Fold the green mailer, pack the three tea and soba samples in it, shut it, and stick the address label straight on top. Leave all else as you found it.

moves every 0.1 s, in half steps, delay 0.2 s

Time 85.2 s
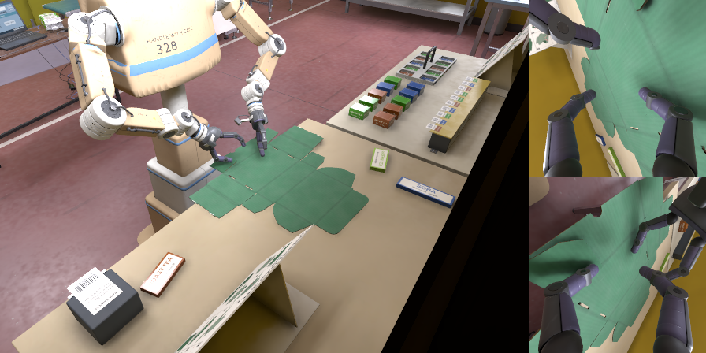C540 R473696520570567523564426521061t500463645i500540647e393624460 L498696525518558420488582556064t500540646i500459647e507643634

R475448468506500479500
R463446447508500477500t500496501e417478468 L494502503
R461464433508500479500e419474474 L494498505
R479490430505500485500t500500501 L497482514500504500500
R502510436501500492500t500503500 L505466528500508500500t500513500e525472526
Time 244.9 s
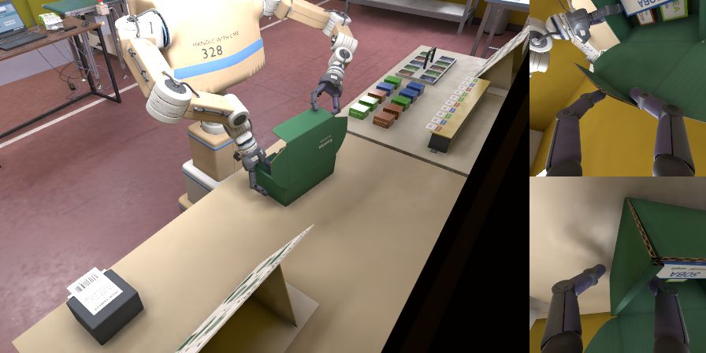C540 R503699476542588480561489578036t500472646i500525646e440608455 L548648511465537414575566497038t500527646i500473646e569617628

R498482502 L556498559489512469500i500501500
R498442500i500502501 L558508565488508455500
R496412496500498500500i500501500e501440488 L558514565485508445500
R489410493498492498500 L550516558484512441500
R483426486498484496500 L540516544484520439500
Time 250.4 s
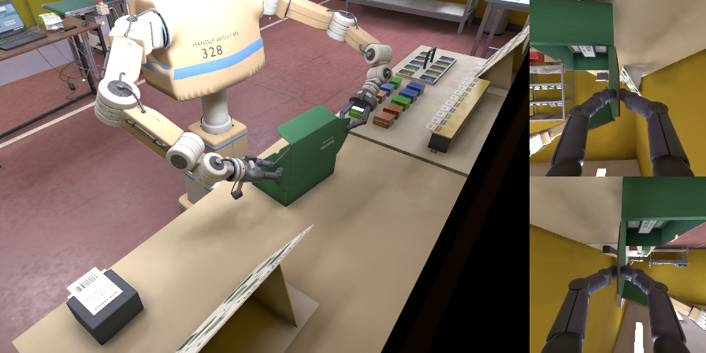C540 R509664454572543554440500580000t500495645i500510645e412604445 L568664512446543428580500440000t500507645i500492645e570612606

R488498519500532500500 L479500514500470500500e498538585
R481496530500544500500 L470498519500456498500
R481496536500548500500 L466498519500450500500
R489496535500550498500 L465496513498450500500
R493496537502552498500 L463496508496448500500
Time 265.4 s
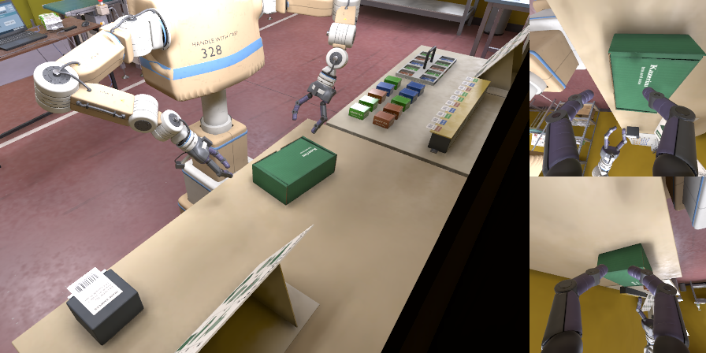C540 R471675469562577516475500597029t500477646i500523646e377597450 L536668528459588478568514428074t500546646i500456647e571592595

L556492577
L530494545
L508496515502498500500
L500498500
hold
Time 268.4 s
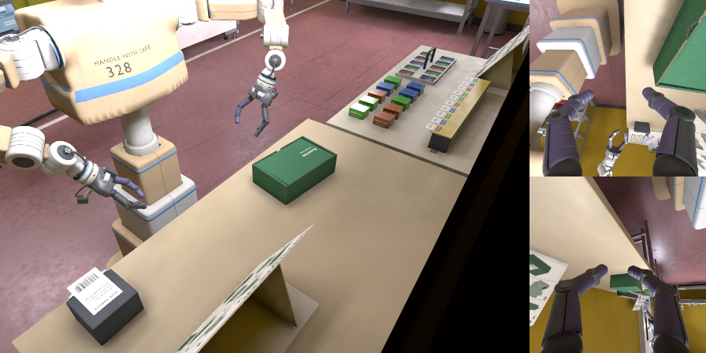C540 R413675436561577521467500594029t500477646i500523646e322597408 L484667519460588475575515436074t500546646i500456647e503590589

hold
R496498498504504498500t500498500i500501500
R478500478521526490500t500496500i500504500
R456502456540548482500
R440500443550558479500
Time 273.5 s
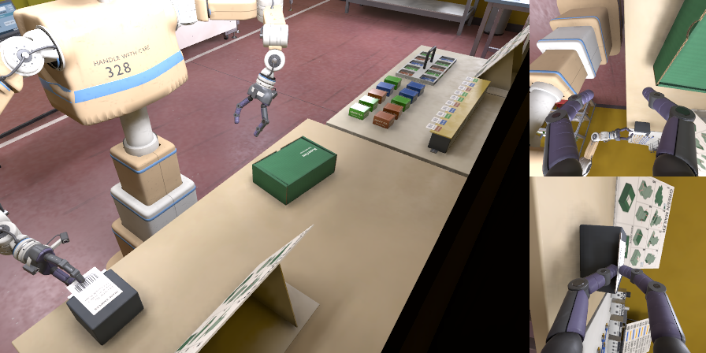C540 R388689379589517459516402493000t500493646i500509647e314626421 L484667518460588475575515436074t500546646i500456647e503590588

Rt500510494i500485492
Ri500485493
Rt500510495i500485493
R500492502502500502500
R502480502507500505500
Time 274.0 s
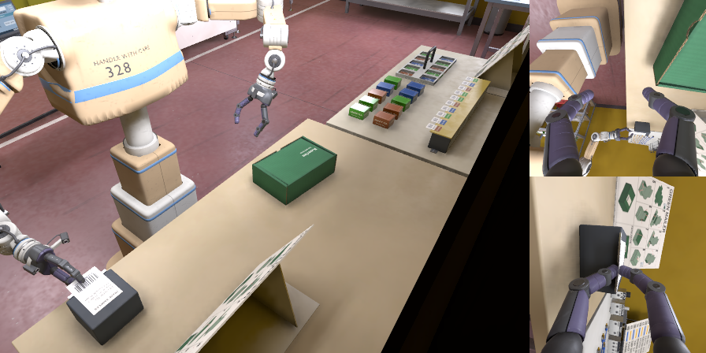C540 R388689379589517459516402493000t500495645i500508646e314626421 L484667518460588475575515436074t500546646i500456647e503590589

R502472500507500509500
R502470500507500509500
R502468500507500507500
R500468502505500506500
R500468502
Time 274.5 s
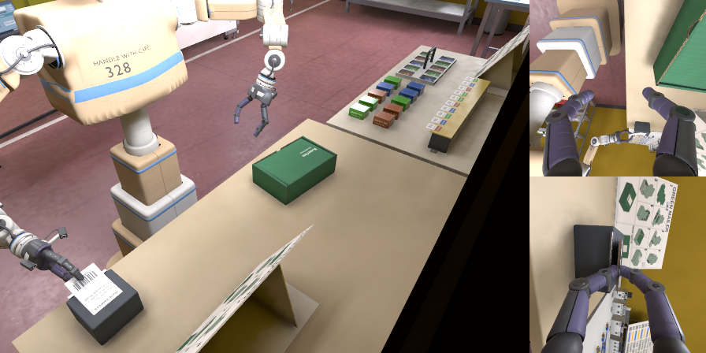C540 R389685379588524459521403488000t500495645i500507646e311617418 L484667518460588475575515436074t500546646i500456647e503590588

R500470502
R496466504498498498500
R493462509495498494500
R489454511493500491500
R485450515491500489500
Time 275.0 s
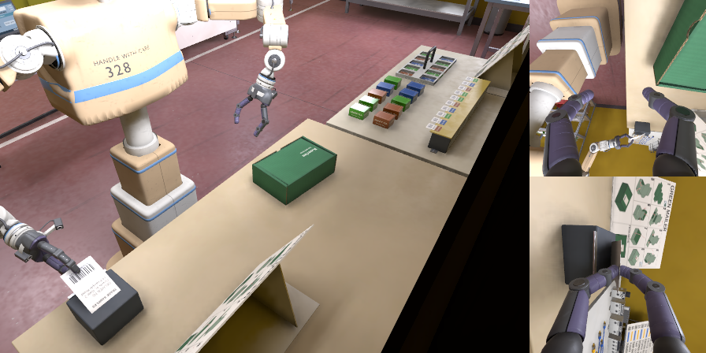C540 R389676379588526460523403487000t500495645i500507646e306608417 L484667518460588475575515436074t500546646i500456647e503590588

R487460513491500491500
R493478509
hold
R500498502500498498500
hold
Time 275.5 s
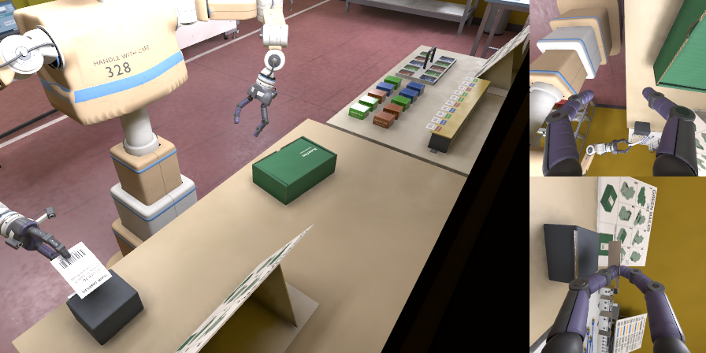C540 R386668381589518458517402493000t500495645i500507646e304605418 L484667519460588475575515436074t500546646i500456647e503590588

hold
R498496504
R514490519498498498500
R538480545498496496500
R558472565498492496500
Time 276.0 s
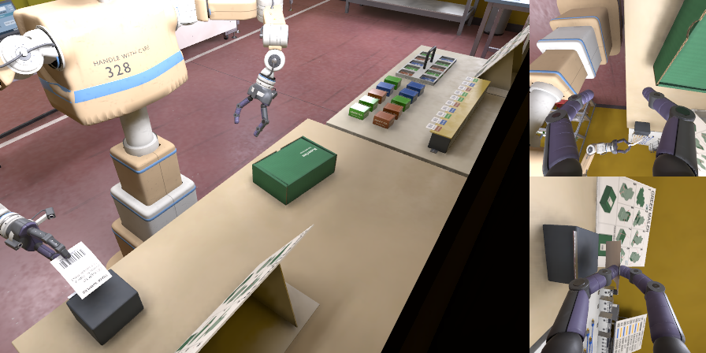C540 R386668381590518459516402493000t500495645i500507646e304606418 L484667518460588475575515436074t500546646i500456647e503590588

R563468572498490498500
R550474558498490498500
R523486530
hold
hold
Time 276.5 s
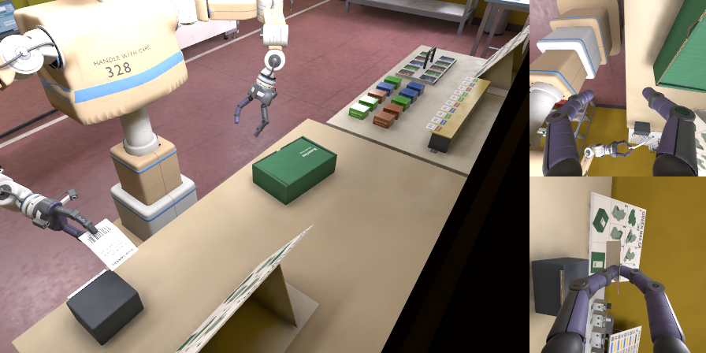C540 R399662395592515464514401496000t500495645i500507646e305607417 L484667519460588475575515436074t500546646i500456647e503590588

hold
hold
hold
B499504495
B498512487
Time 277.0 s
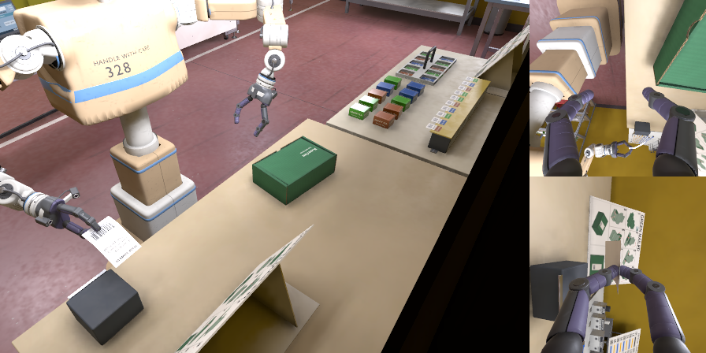C540 R400662396593515465514401496000t500495645i500507646e305607417 L484667518460588475575515436074t500546646i500456647e503590588

B497522478
B495531470
B494539462
B494546454
B494553447
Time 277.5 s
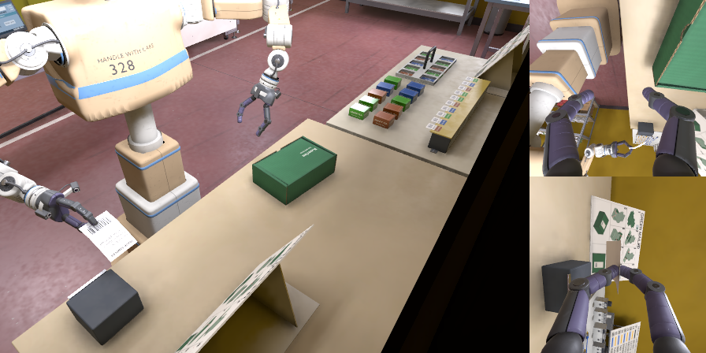C540 R396662402590515460514401495000t500495645i500507646e302607429 L487667520459588477571515431074t500546646i500456647e511590589

B493559442
B492562439
B492567434
B492567433
R502496502 B493566435
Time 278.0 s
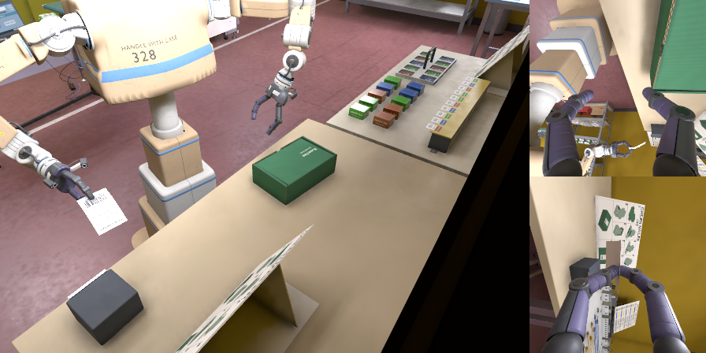C540 R386662426581515443512401492000t500495645i500507646e299607471 L498667523455588486556515419074t500546646i500456647e535590586

B493567434
B493563437
B492560441
B493554447
B494550451
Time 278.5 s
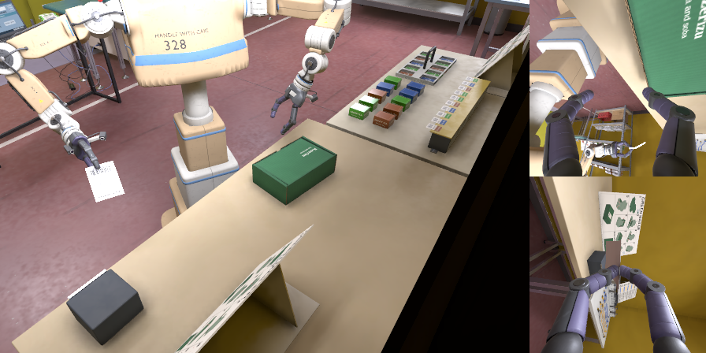C540 R380662461563515424510401489000t500495645i500507646e309607530 L514667525453588498533515407074t500546646i500456647e567590574

B495541460
B495534467
B496524475
B497515484
B499507493
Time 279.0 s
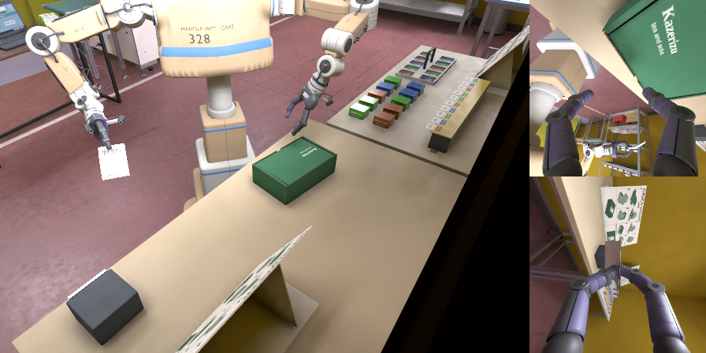C540 R381662481550515415508401488000t500495645i500507646e321607558 L524667524453588505518515403074t500546646i500456647e582590565

hold
hold
hold
hold
hold
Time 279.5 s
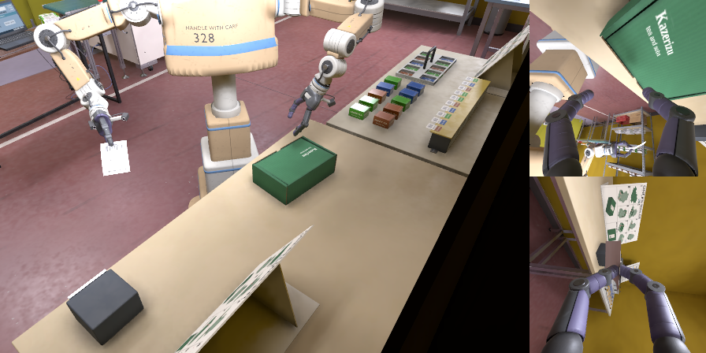C540 R381662483549515414508401488000t500495645i500507646e322607561 L524667523453588506516515402074t500546646i500456647e584590564

hold
hold
R545490510502494502500 L510498501498494500500t500496500i500506500
R590484517504488504500 L520498500494488501500t500490500i500512500
R613482521506486503500 L526498498494484501500t500489500i500512500
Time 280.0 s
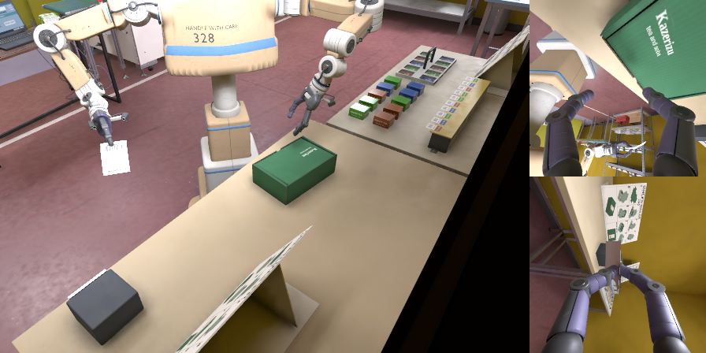C540 R384662484550515415508401487000t500495645i500507646e322607560 L525667523453588505518515403072t500545646i500456647e584590565

R611488522506486503500 L524498496494484501500t500488500i500512500
R610490520506484503500 L522498494494484501500t500488500i500512500
R608492518506486503500 L521498492494484501500t500487500i500512500
R608494518506488503500 L520498494494484501500t500496499i500506499
R610494520504488502500e548550453 L522500494492482501500t500496500i500504500
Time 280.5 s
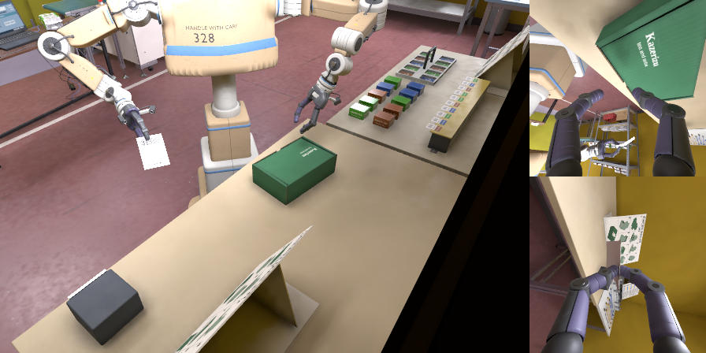C540 R413659489559522422513402483000t500495645i500507646e327615554 L531667521453588494531510406034t500526647i500475647e589591572

R608494520502490502500 L519500492492482501500t500495498i500507498
R610494520502490500500 L519498492494484501500t500497500i500502500
R609494522502492500500 L519498492494484501500t500496499i500507498
R609494522500492500500 L519498492494484501500t500501501i500498501
R609496522500492500500e589556467 L519498492492484501500
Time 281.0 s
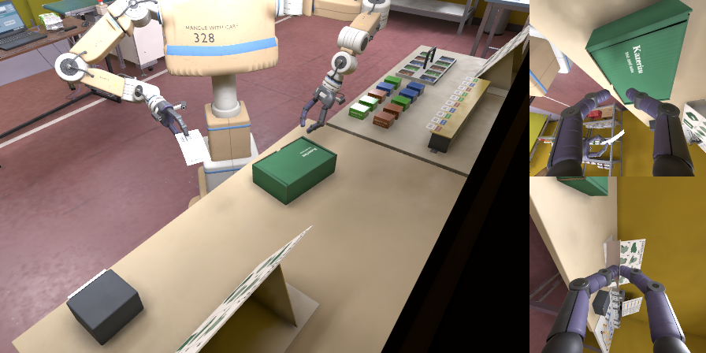C540 R440659493565524428516403482000t500495645i500507646e338627545 L536668518454587482544505410023t500520645i500481646e592592577

R606496520500492498500e591546469 L519498492492484501500
R610496520500492498500e596540475 L521498492494482501500
R608498520500492500500e596532479 L519498492494482501500
R606500520500490500500e593522481 L517498492494484501500
R604502518502488500500e584510480 L519498492494484501500
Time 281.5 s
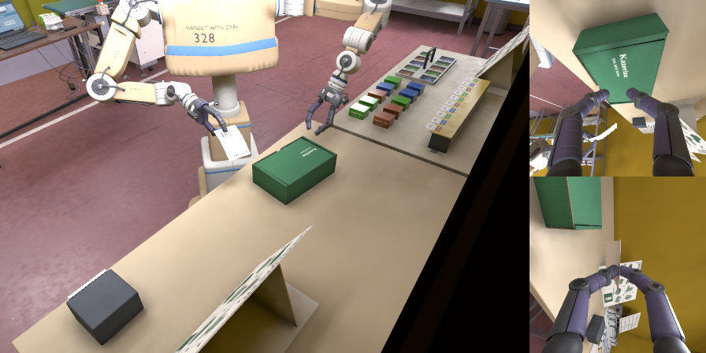C540 R473658498571523433516403484000t500495645i500507646e367643537 L542668515458585469559500419025t500521646i500480647e595594584

R606504518504486502500e582500478 L519498490492482501500
R604508516506484503500e578492478 L519498490492482501500
R602514514509480505500e572484479 L517496490494484501500
R592518511511478507500e564480480 L515496492494486501500
R557512509 L510496495496490500500
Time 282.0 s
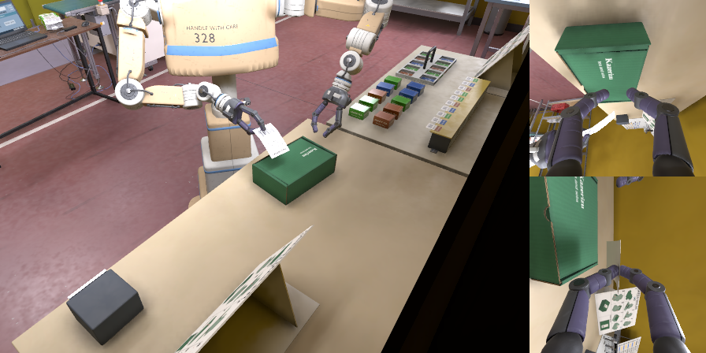C540 R502661502578527444520404483000t500495645i500507646e390644533 L548668512462583458571497429025t500521646i500480647e597595589

R517504504504494504500
R496498502
hold
hold
hold
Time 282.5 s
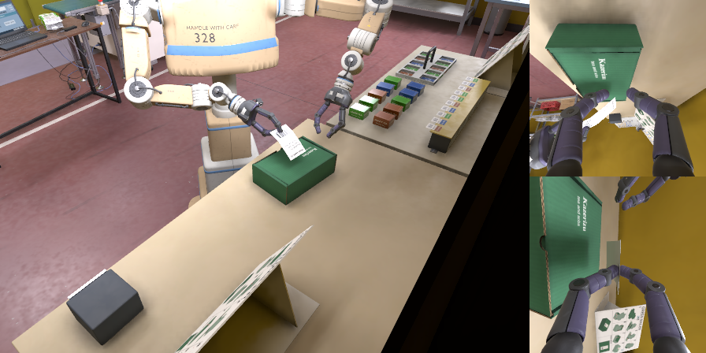C540 R510663503581531450524405481000t500495645i500507646e395642531 L549668511464582455574496432025t500521646i500480647e597595590

L496498500
R496498500 L494498499
hold
hold
R496496502
hold
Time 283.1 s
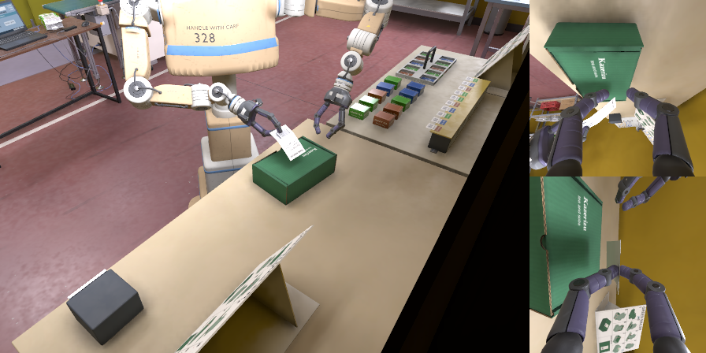C540 R510663503581531450524405481000t500495645i500507646e395642531 L549668510464582455574496433025t500521646i500480647e597595589

R500504498 L491500491
R505520493 L479506472500498502500
R509532491502500502500 L470510457502496502500
R511532491 L469510453502496502500
R509530493504500504500 L468510455500496502500
R506528497505498506500 L466510461500496500500
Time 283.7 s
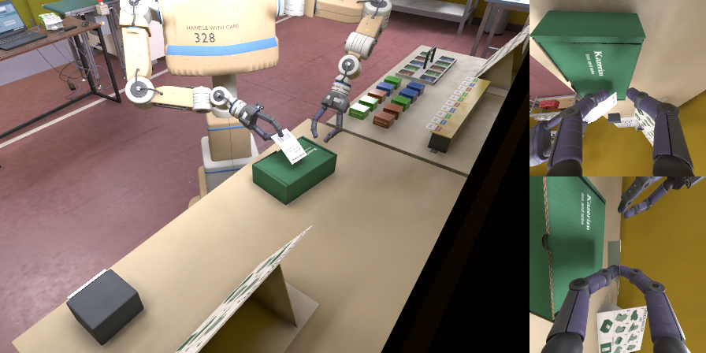C540 R512668501581532451525405480000t500495645i500507646e397643532 L545670503464582456575497434025t500521646i500480647e593597580

R502522500507498505500 L465510465
R498518502507500505500 L465510467
R496514502507500507500 L465510469
R496514502509500507500 L465508471
R496514502509500507500e507492493 L463508469
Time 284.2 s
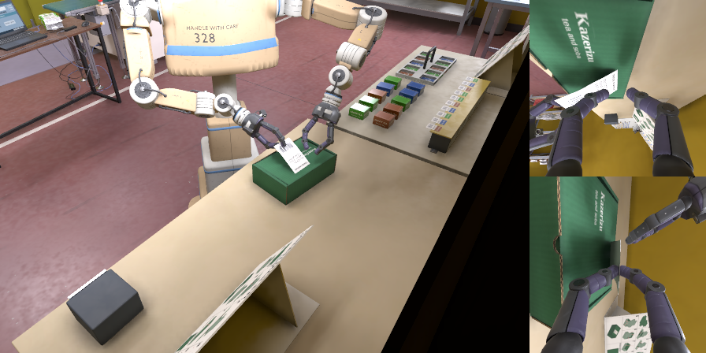C540 R513675500580537453529407476000t500495645i500507646e399644533 L537674494464582456576498435025t500521646i500480647e588599571

R494516503507500507500e507492493 L463510469
R496510502505500506500 L472514479
R498504504504500504500 L485520491
R498498504 L496526500
L500528502
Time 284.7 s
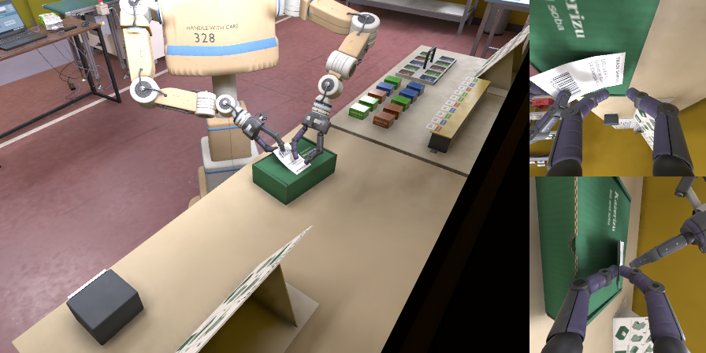C540 R513679500577545455535411470000t500495645i500507646e400642532 L529678485464582456576498435025t500521646i500480647e580603562

L498526502
L496526502
L496520502
hold
L498516504
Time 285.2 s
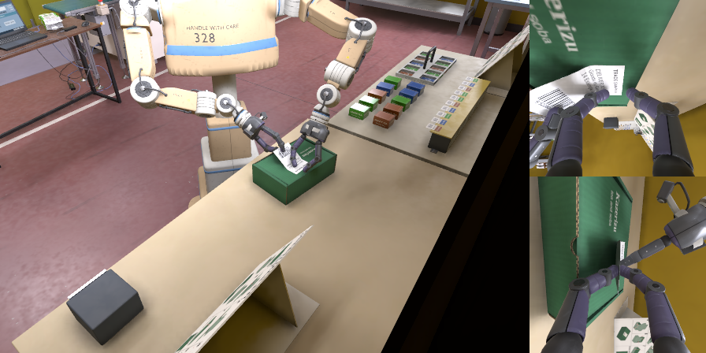C540 R513680501577546456535412469000t500495645i500507646e400642532 L529684485464582455576498435024t500520646i500480646e579606562

R498496500 Li500499501
Lt500502501
R498498500505500506500t500505498i500493497 L499518506
R500498500517500514500t500499500i500499500 L499520506
R502496498526500524500t500498500i500502500 L498522504502502498500
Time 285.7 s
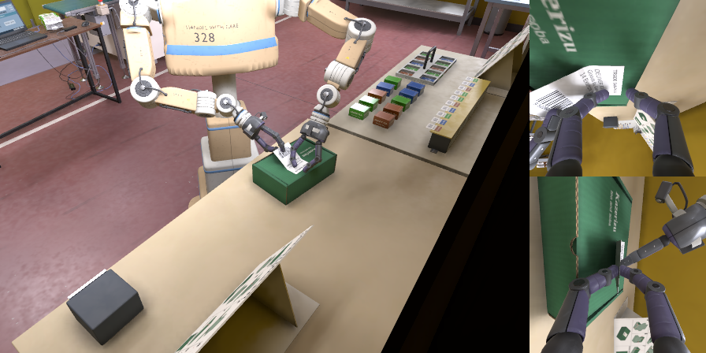C540 R513679501577546456535412469000t500495645i500507646e400642532 L529684485464581454576497435024t500520646i500479646e579607562

R502498498529498527500t500496500i500504500 Li500499502
R502498496529500529500t500492500i500507500 L498524504502502498500
R502498496529500529500t500491500 L499526506t500503501e493502493
R498498500524500524500t500491501 L499526506504502498500e491504491
R491498507518500516500t500494501 Lt500503502i500498503
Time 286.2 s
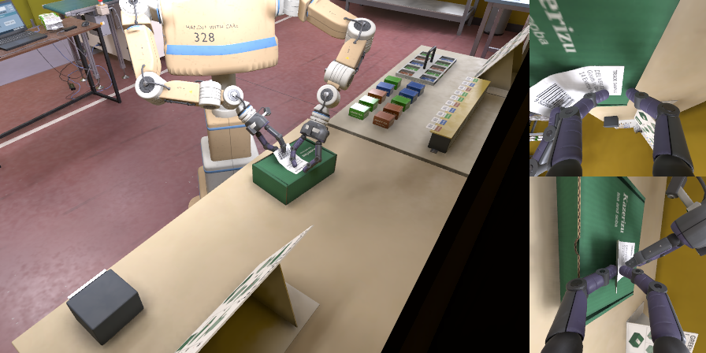C540 R513680500566567467550428453004t500490645i500511646e409637530 L529684485464581454576497435024t500521645i500480646e579607562

R489496511511500511500t500496501
R485494515509500509500 Lt500503502i500498503
R484494518509500509500 L499528506
R486494517509498509500t500498500 L501528506502500496500
R489496511507500509500t500502500 Lt500505502
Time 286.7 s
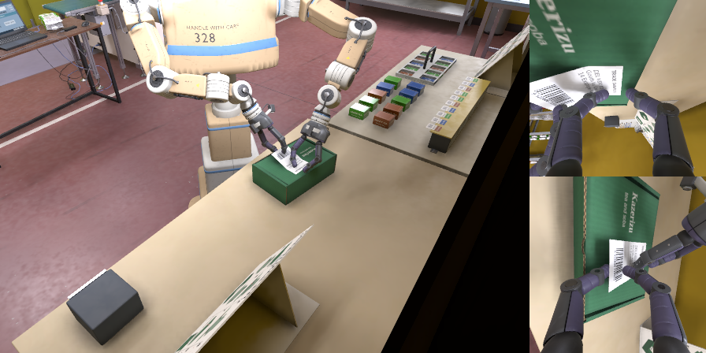C540 R511681502555581479560444442015t500483646i500515646e418631529 L528684485463581454575497434024t500520646i500479646e579606561

R491498509509500509500t500503499
R487498513 Li500497503
R478494522t500502500
R469494529500500502500 Li500496503
R467496533
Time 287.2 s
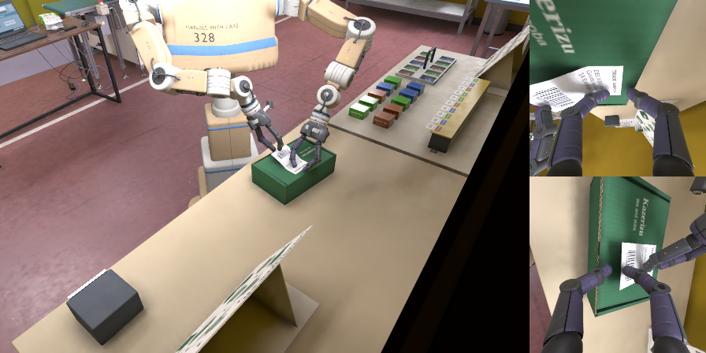C540 R508680506550585484563452439014t500484646i500515646e419631529 L528684485463580454575497434024t500521646i500480646e579606562

R476496524
R489498511
Li500495504
R498500500 Lt500505502
Li500494504
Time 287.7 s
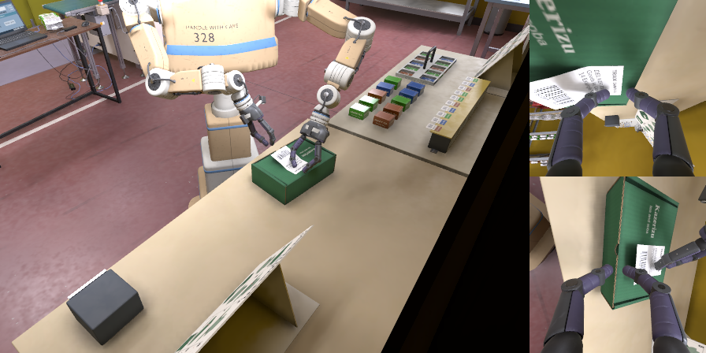C540 R502679512549586484564452439013t500485646i500515646e417634530 L528684485463580454575497434024t500521646i500481646e579606562

R493496495498496498500 L501522506t500508501i500491503
R482492484492490497500 L497510508504502496500i500489503
R474490476485486495500 L493498509t500508501
R471488475483486496500 L489486511502504496500t500502500i500488503
R472488479483484496500 L482482518t500497499i500488503
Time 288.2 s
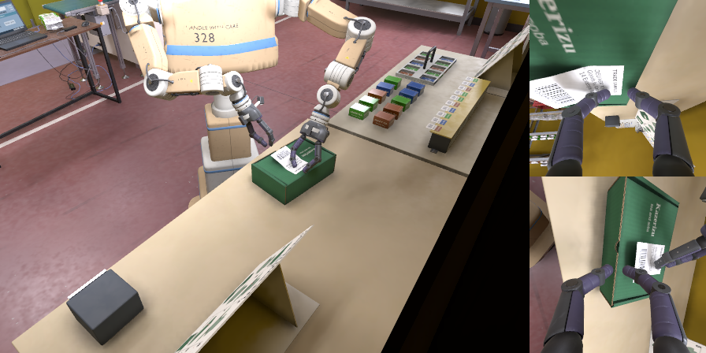C540 R500679509551584483566449444013t500485646i500515646e412635529 L528684485463581455575497434030t500527647i500481647e579605561

R470486479483484496500 L474486525t500496499i500496500
R470488477483484496500e454496484 L471494529498500498500t500496499i500504498
R471488475483484496500 L471498531i500506498
R471488473483486496500 L478504524t500499500i500505498
R471490475483486496500 L487510513i500503499
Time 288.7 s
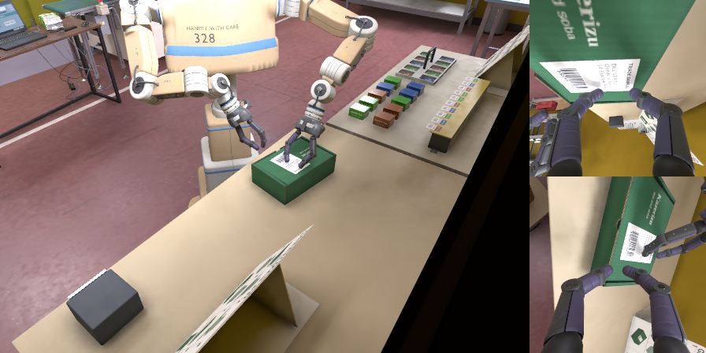C540 R493676502557579479570440463013t500485646i500515646e400635525 L523682490464582455574495433035t500524646i500473648e580605563

R471490475483484496500 L494516505
R471490475483484496500 L498516502
R471488475483484496500 L500514502
R471490473483484496500
R471490473485486495500 L500512502502500498500
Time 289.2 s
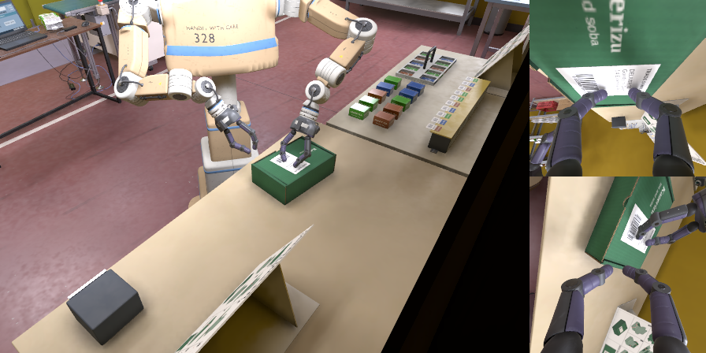C540 R487674495562574476572433481013t500485646i500515646e392635524 L521684492464581455574495433031t500524646i500477646e580607563

R471490473485486495500 Lt500497499i500502500
R471490473483484494500 L500508502t500494499i500507499
R473490472483484494500 L498500504t500493498i500510498
R473488472483486496500 L497490506t500493498i500511497
R473488474483486496500 L499482506t500497499i500508498
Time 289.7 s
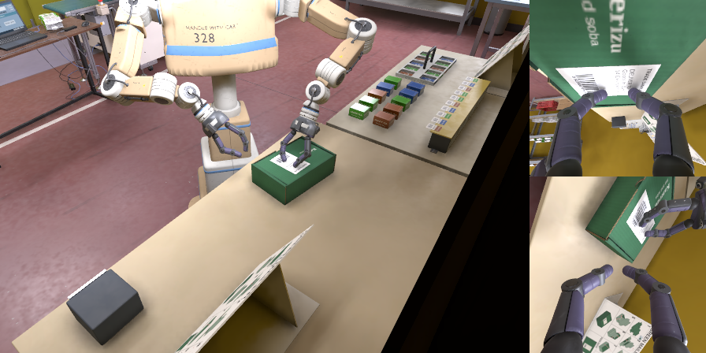C540 R480671487569568475570429501013t500485646i500515646e381634524 L521684492463581455574496432029t500523645i500477645e580607563

R472488477483484496500 L493480511t500506502i500493503
R472488477483484496500 L484488518
R471488475483484496500 L478496522
R471488473483486496500 L476500524
R478490480487488495500 L482508520t500501500
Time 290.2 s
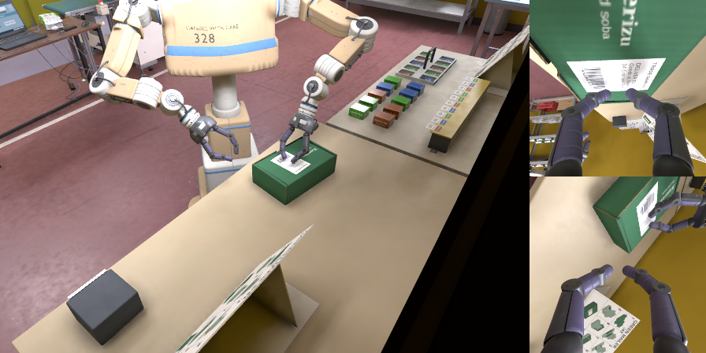C540 R473669480575561475566428522013t500485646i500515646e373632525 L519682494464582455574495433025t500521646i500480646e581606563

R489494491 L491522511
L498524504
Li500499500
hold
hold
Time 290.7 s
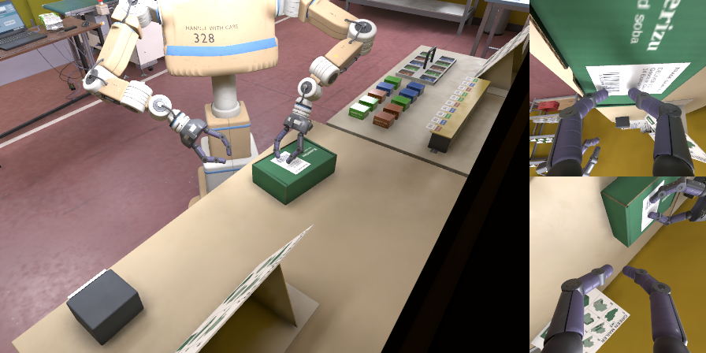C540 R469667476579557477562429533013t500485646i500515646e370631525 L515685498464581455574496432029t500524646i500478646e580608564

Li500498501
L502510504i500497501
hold
Li500497502
Lt500501501
R500498504
hold
Lt500502501
Li500496503
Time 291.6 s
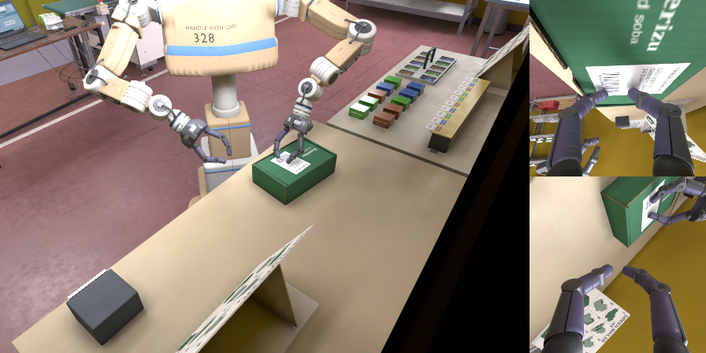C540 R469667476579557477562429533013t500485646i500515646e370631525 L515685497463581455574496433029t500523646i500478646e580608564

hold
L505504506t500508500i500489502
L511474511t500511500i500485502e510476503
L522440524t500508500i500485502
R500496504 L538422539t500502500i500494500
L553428553t500498500i500502499
L564438560i500505498
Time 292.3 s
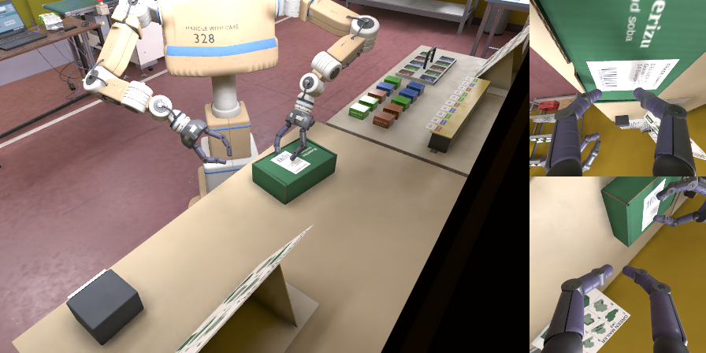C540 R469668475579557477562429533013t500485646i500515646e370631525 L518679499464582455574495433050t500533646i500466648e583604566

L568444564
L571446566
L566450562
L540468538
L513486515
